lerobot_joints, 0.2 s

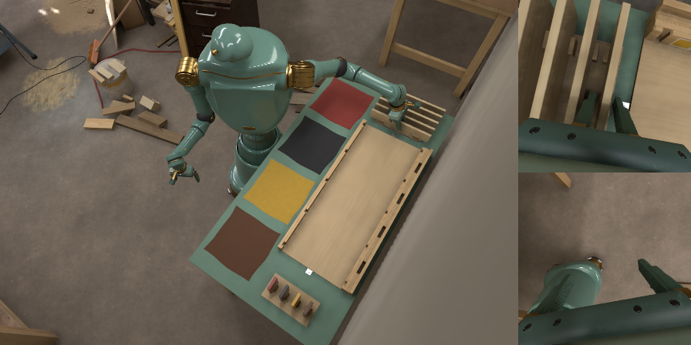R joints 3 -2 18 106 135 126 117, 342 -329 722, 0 0 -100, 0 -100 0, 110. L joints -45 26 72 92 78 -82 29, 28 726 844, 18 33 -93, 88 -47 0, 30. Torso joints 338. Base. Camera 1109 303 2396, -44 -14 -89, -12 99 -9
{"right_j1.pos": 2.8, "right_j2.pos": -2.4, "right_j3.pos": 18.3, "right_j4.pos": 105.5, "right_j5.pos": 134.7, "right_j6.pos": 125.9, "right_j7.pos": 117.0, "right_grip.pos": 100, "left_j1.pos": -45.3, "left_j2.pos": 25.5, "left_j3.pos": 71.9, "left_j4.pos": 92.1, "left_j5.pos": 78.2, "left_j6.pos": -82.2, "left_j7.pos": 28.6, "left_grip.pos": 27, "t1.pos": 338.3, "forward.pos": 0.0, "left.pos": 0.0, "turn_left.pos": 0.0}

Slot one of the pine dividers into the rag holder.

{"right_j1.pos": 2.8, "right_j2.pos": -2.4, "right_j3.pos": 18.3, "right_j4.pos": 105.4, "right_j5.pos": 134.7, "right_j6.pos": 125.8, "right_j7.pos": 117.0, "right_grip.pos": 100, "left_j1.pos": -44.7, "left_j2.pos": 25.3, "left_j3.pos": 71.3, "left_j4.pos": 91.5, "left_j5.pos": 77.3, "left_j6.pos": -81.3, "left_j7.pos": 27.8, "left_grip.pos": 27, "t1.pos": 338.4, "forward.pos": 0.2, "left.pos": 0.0, "turn_left.pos": 0.0}
